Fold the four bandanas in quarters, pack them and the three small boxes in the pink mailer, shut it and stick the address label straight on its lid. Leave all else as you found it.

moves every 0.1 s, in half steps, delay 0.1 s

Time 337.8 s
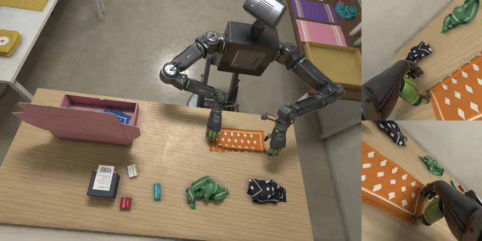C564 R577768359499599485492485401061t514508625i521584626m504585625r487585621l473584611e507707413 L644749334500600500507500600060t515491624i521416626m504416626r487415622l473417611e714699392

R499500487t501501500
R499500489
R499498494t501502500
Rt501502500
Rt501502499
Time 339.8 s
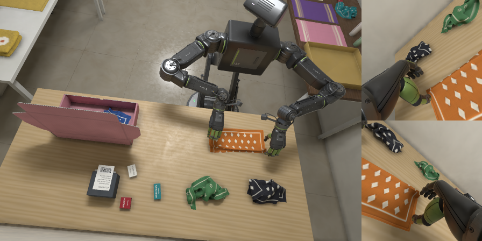C564 R577757356499599484493484401060t515509624i521584626m504585625r487585621l473584611e507701413 L644749334500600500507500600060t515491624i521416626m504416626r487415622l473417611e714698392

Rt500497500i500503500m500503500r500503500l500504499
R504494500500494500500 L505494504500504500500
R511492499503486501500l500505499 L509492509500508500500
R515488498505478502500l499504499 L515488510498512501500
R520488498505472502500 L517486514498516501500
R522488499505470502500 L519486514501516502500
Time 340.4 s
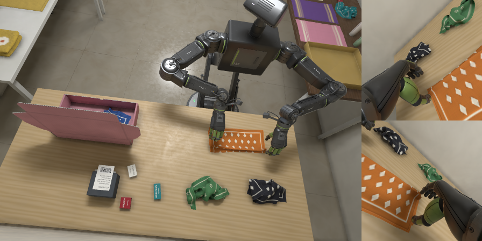C564 R580755355500599487505487401066t515506624i521587626m504587625r487588621l473589609e506699414 L646748335500600499515501599060t515491624i521416626m504416626r487415622l473417611e719698395

R522490499505472502500 L517486514501516502500
R521492497505470502500 L516484512500518500500
R521492497505470502500 L516484512500518500500
R521492497505470502500e507482496 L516486512500516500500
R521494497505472502500e510484492 L516486512500516500500e519496517
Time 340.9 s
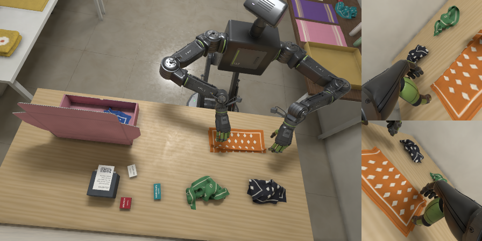C564 R586754355501600492533492406066t515506624i521587626m504587625r487588621l472590609e507696413 L650744338499600500531501595060t515491624i521416626m504416626r487415622l473417611e725698400

R522494499505472502500 L516486512500516500500
R524494498505470502500 L515486510500516500500
R521500497505470502500 L515492510502516499500
R521498497505470502500 L512486509500516500500
R524498498504470503500 L512486509500518500500
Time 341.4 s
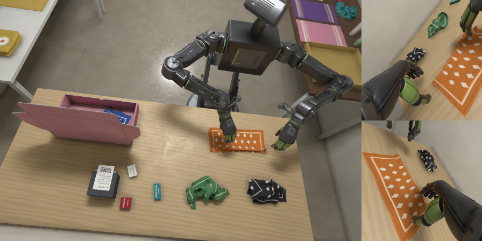C564 R592753354501600498558498419066t515506624i521587626m504587625r487588621l472590609e510694410 L655741341500600500545500589060t515491624i521416626m504416626r487415622l473417611e730697405

R524498498503472501500 L512488509500518500500
R522500499502470499500 L512488509501518502500
R522502499500470500500 L512488509500520500500
R522504499500470500500 L511488508500520500500
R524506498499470498500 L509488509500518500500
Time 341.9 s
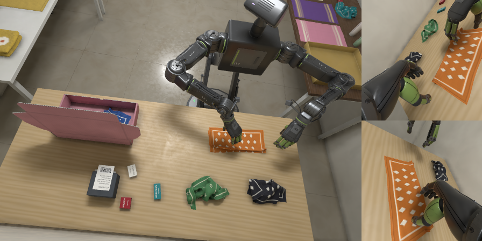C564 R598753353500600500577500436066t515506624i521587626m504587625r487588621l472590609e514696407 L658739343500600500559500581060t515491624i521416626m504416626r487415622l473417611e733697408

R524508498499470498500 L509488509500518500500
R522510499500470500500 L509488509500518500500
R522510499500470500500e524514482 L509488509500520500500e502502503
R524512498500470500500 L508488507500520500500e502494503
R523514496500470500500 L508488507500518500500e501498502
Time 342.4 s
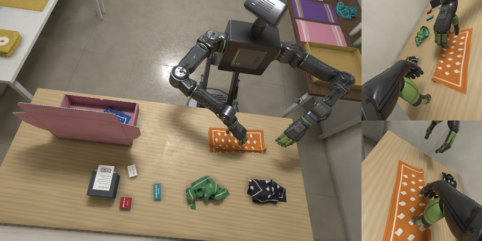C564 R605756352501600500592499461066t515506624i521587626m504587625r487588621l472590609e520700403 L661736344500600500573501569060t515491624i521416626m504416626r487415622l473417611e734697410

R523514496499470498500 L508488507500518500500e500502500
R524514498499470498500 L508490507500520500500
R524514498500472500500 L506490506500518500500
R518512499500478500500 L505490504500514500500
R512508500498484501500 L502492503500510500500
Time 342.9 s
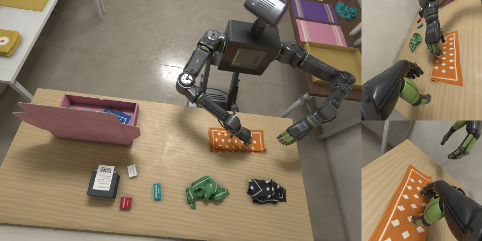C564 R613761350502600500600498490066t515506624i521587626m504587625r487588621l472590609e530707397 L663733345499600500584501554060t515491624i521416626m504416626r487415622l473417611e735697411

R505504502
R501498502499498498500
hold
R497498502500500500500 L499498503
hold
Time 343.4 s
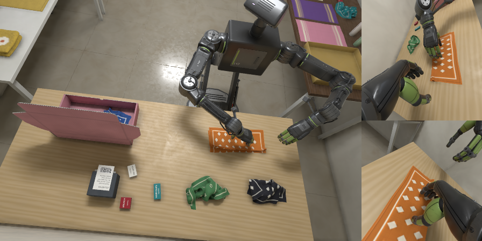C564 R614762350502600500600498496066t515506624i521587626m504587625r487588621l472590609e531708397 L664733346499600500586501551060t515491624i521416626m504416626r487415622l473417611e735697411

hold
R499506503
R497514504
R497522502
R497526502
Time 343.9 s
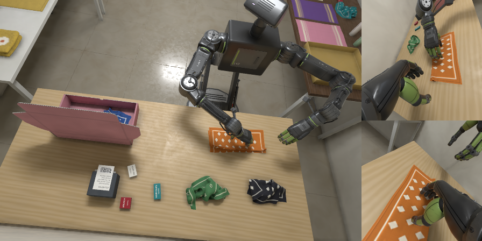C564 R614764350502600500600498496066t515506624i521587626m504587625r487588621l472590609e531709397 L664733346499600500586501551060t515491624i521416626m504416626r487415622l473417611e735698411

R497522504
R497514504
R497508504501500502500
hold
R498498501
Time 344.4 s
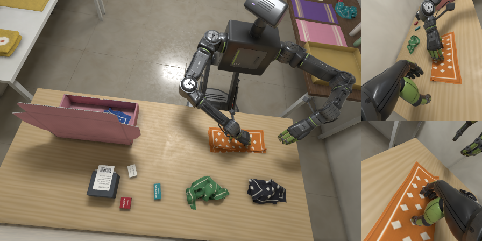C564 R613769351501600500600499496066t515506624i521587626m504587625r487588621l472590609e532712397 L664733346499600500586501551060t515491624i521416626m504416626r487415622l473417611e735697411

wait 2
R499500503
R499504503
R499508503
R498510501
R497510502
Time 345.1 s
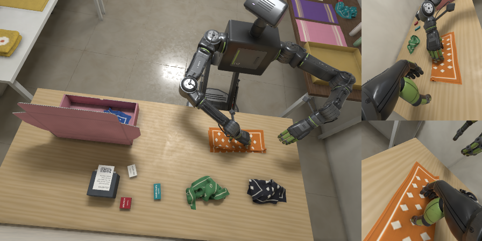C564 R614769350502600500600498496065t515506624i521586626m504587625r487588621l472590609e532713397 L664733346499600500586501551060t515491624i521416626m504416626r487415622l473417611e735697411

Ri500502499
hold
Rt499500500
hold
Rt499501500i500500501m500502501
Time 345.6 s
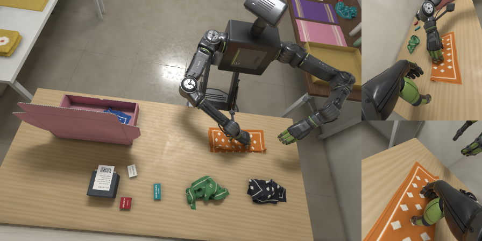C564 R614769350501600500600499496066t515506624i521588625m504587625r487588621l472590609e532713397 L664733346499600500586501551060t515491624i521416626m504416626r487415622l473417611e735698411

hold
hold
Ri500499500
R497508504500500500500t499501500
hold
hold
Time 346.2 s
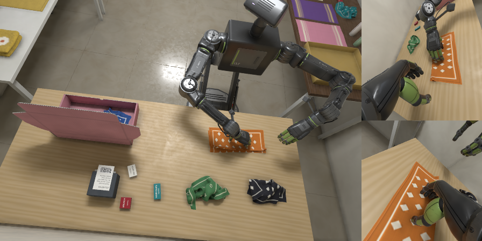C564 R614769350502600500600498496066t515506624i521587626m504587625r487588621l472590609e531713397 L664733346499600500586501551060t515491624i521416626m504416626r487415622l473417611e735698411

Rm501502501
hold
Rm501503501
hold
hold
hold
Rm500503500
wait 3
R497508502
Rt499502500
Rm499502501
hold
Rm499501501
hold
R498508501500500500500t500506500i500495500m500495500r500495500l500496500
hold
Ri500495500m500495500r500495500l500496500
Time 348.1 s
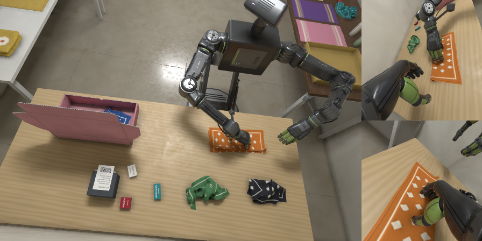C564 R614769350502600499600498496064t515507624i521585625m504586625r487585621l472587609e531713397 L664733346499600500586501551060t515491624i521416626m504416626r487415622l473417611e735698411

Rt500506500i500495500m500495500r500495500l500495500
Ri500495500m500495500r500495500l500495500
Rt500506500i500495500m500495500r500495500l500495500
Ri500495500m500495500r500495500l500495500
Rt500505500i500495500m500495500r500495500l500495500
